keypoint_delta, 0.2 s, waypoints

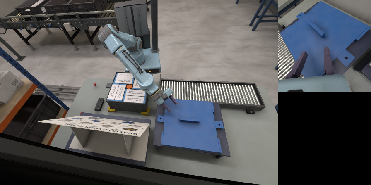R 90 638 341, 60 55 -58, -70 0 -72, 48. Base. Camera 813, -9 80 59, 99 12 0

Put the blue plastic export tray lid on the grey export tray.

R509498469512500532529500518 B500500500
